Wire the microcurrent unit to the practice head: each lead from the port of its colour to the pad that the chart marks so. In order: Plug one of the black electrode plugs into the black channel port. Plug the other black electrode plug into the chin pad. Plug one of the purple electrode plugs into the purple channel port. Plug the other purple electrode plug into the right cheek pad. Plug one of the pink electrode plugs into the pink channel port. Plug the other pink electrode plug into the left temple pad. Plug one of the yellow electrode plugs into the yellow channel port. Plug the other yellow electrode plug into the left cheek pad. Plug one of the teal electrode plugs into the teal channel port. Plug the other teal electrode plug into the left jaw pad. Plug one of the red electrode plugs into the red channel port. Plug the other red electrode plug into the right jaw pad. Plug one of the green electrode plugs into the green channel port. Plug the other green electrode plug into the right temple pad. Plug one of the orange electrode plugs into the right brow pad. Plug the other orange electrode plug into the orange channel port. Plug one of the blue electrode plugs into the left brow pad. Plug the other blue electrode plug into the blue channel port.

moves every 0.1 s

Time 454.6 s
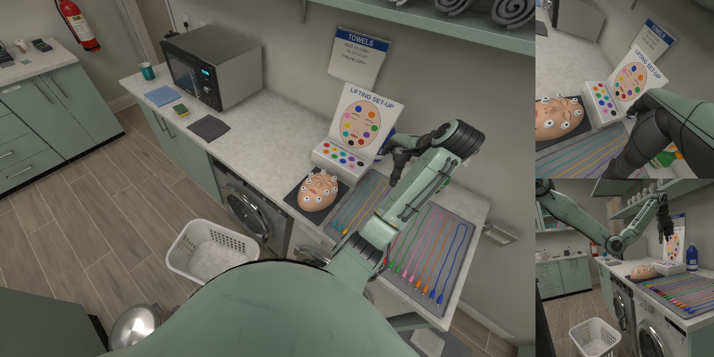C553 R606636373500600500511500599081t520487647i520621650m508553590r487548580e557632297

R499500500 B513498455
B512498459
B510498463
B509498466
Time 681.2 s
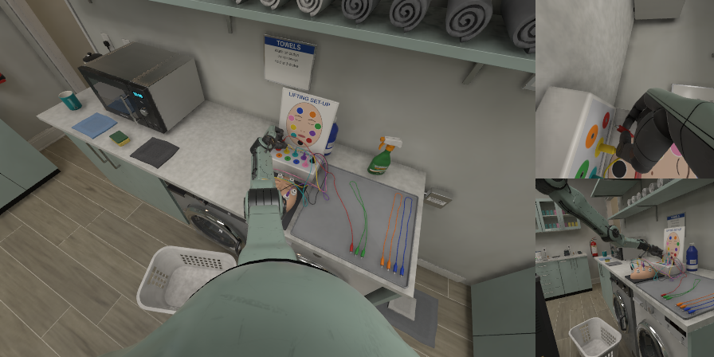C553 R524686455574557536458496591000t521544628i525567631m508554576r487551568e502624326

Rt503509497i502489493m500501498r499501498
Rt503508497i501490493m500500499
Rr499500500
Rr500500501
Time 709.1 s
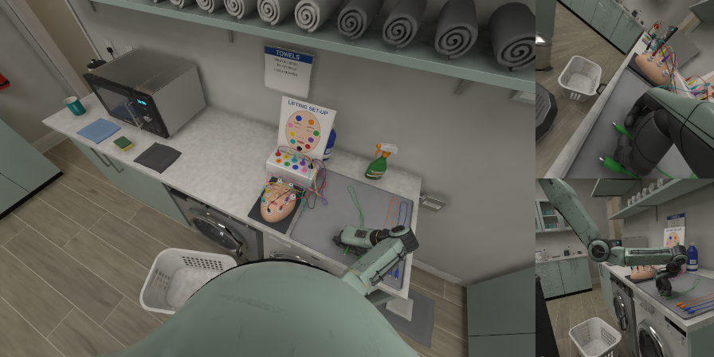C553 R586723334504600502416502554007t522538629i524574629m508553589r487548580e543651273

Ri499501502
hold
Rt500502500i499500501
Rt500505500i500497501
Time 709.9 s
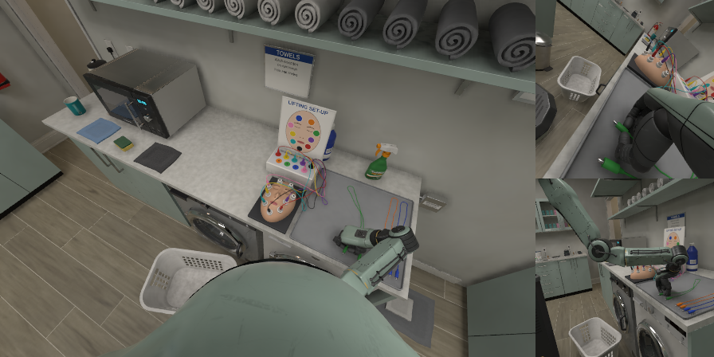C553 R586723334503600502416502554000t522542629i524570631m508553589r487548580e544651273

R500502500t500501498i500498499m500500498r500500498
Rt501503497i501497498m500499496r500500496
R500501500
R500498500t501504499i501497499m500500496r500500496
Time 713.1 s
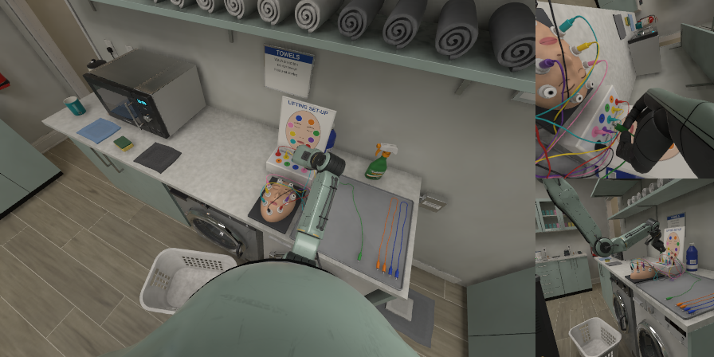C553 R546675414536576553418499557000t522545628i525568630m508554576r487552567e523650291

R478496545509501494500
R477503544509500494500
R478511543510500495500
R482526535510501495500
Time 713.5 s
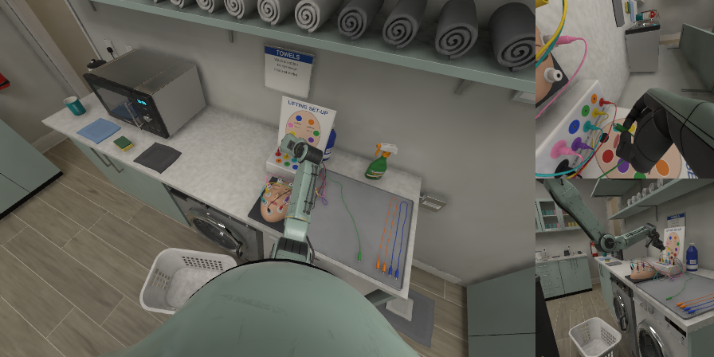C553 R536676434543565563419498558000t522545628i525568630m508554576r487552567e519646301

R488538524509501495500
R494542511506500496500
R499539502
R502525498
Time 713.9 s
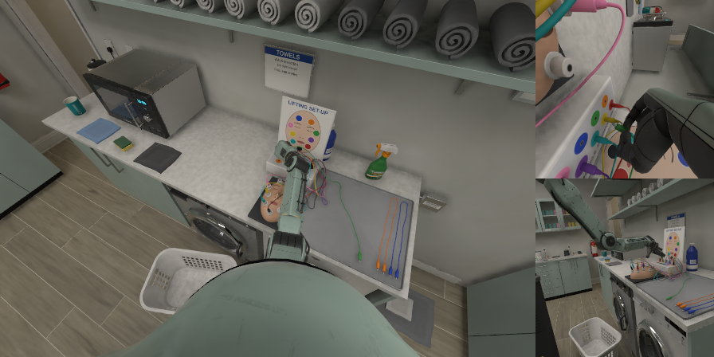C553 R533692441546558567419497558000t522545628i525568630m508554576r487552567e517644304

R502510499
hold
hold
Rt505519490
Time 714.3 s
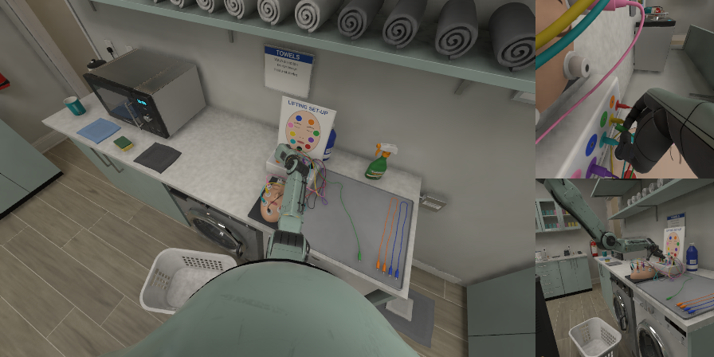C553 R533694441546557568419497558000t522545628i525568630m508554576r487552567e517644304

hold
hold
hold
hold
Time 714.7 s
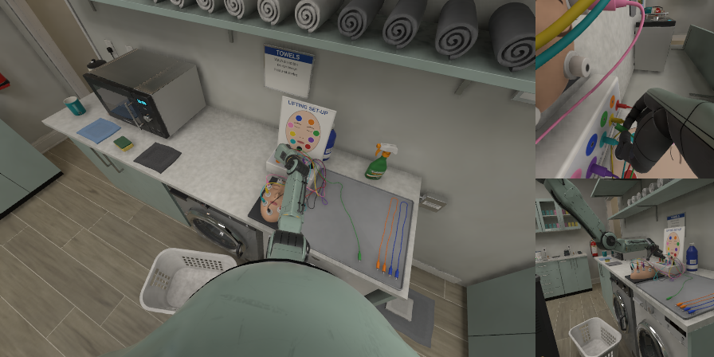C553 R533695441546557568419497558000t522545628i525567630m508554576r487552567e517644304

R499507499
R497513498
R498512499
R499508499
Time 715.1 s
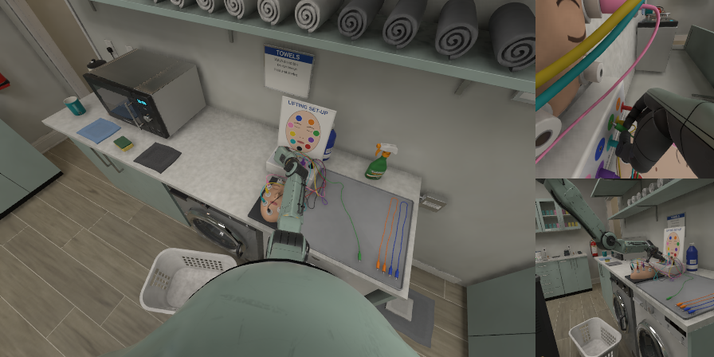C553 R532699441546557568419497558000t523545628i525567630m508554576r487552567e517643304

R499505498
R499504496
R499503496
R499504494
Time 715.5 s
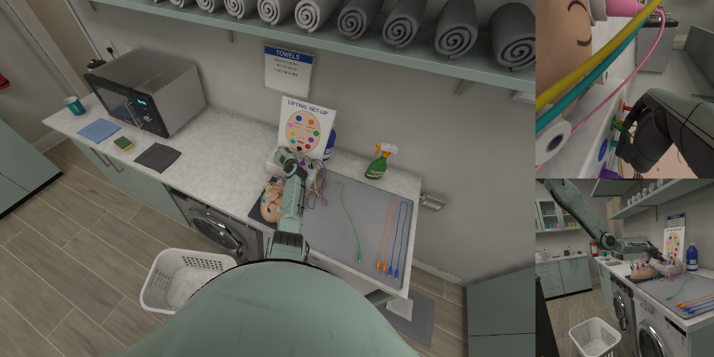C553 R532699440546557568419496558000t523545628i525568630m508554576r487552567e517644304

R496504492
R493504489
R491503487t504519490i505480486
R491504487
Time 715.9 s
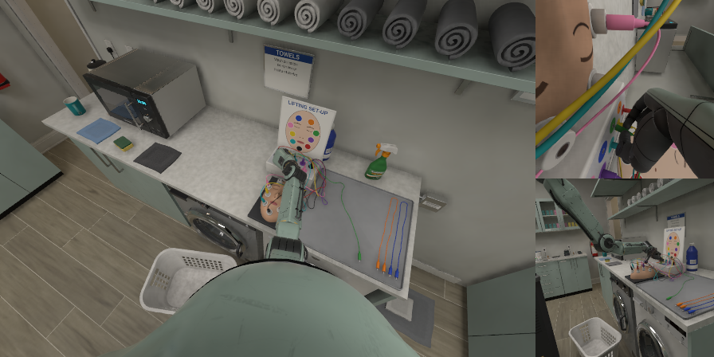C553 R530698437547557568419496559000t522545628i524568631m508554576r487552567e515646300

R495504493
R500503500
R501503500
hold
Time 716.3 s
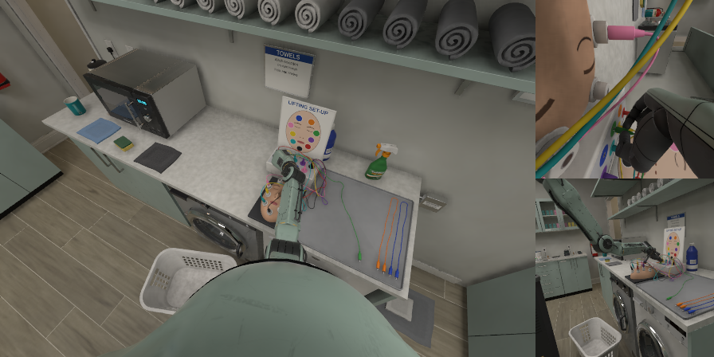C553 R530699436546557568419496558000t523544629i524568631m508554576r487552567e515647299

R499503498
hold
hold
Rt504520489i505478484
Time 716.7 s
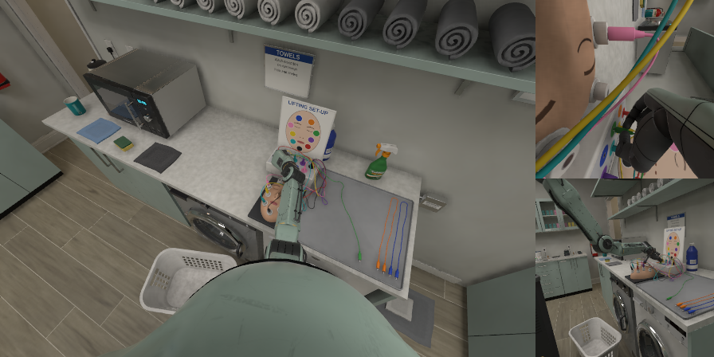C553 R529699436546557568419497558000t523544629i524568631m508554576r487552567e515647299

R500504499t504521488i506477483
R500507498
R499511497
R499515497
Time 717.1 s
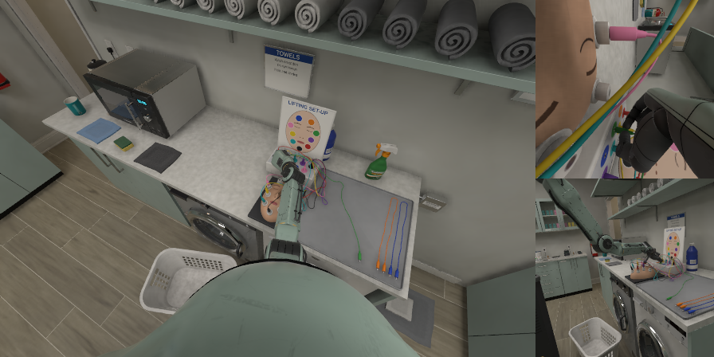C552 R529700437546557568419496559000t522545629i524568631m508554576r487552567e515647300

R499516497
R499514496
Rt504522486i505478484
hold
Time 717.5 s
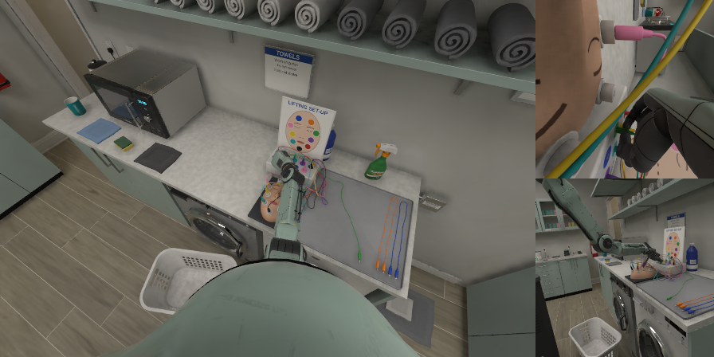C552 R529701437547556568419496559000t521545628i524568631m508554576r487552567e515647301

hold
R499506497
R499500498
R500498499
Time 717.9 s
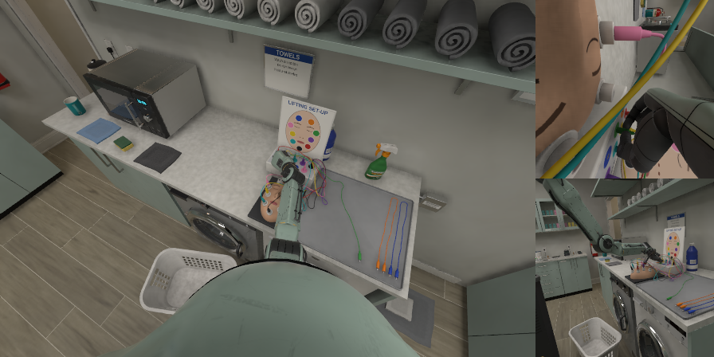C553 R529701436546557568419497559000t521545628i524569631m508554576r487552567e515647299

R500497498
hold
hold
R500498499
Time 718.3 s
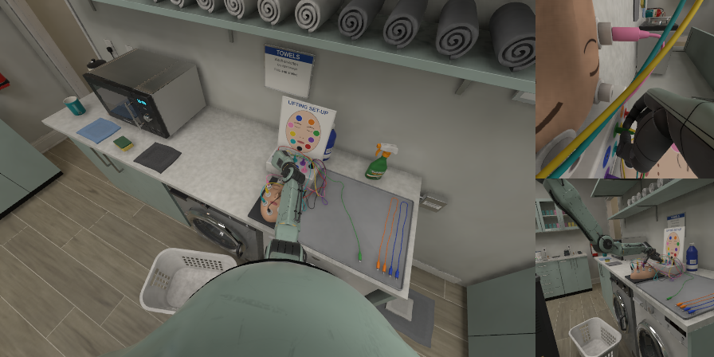C553 R529700436546557568419497558000t521545628i525568632m508554576r487552567e515647299

hold
hold
hold
hold
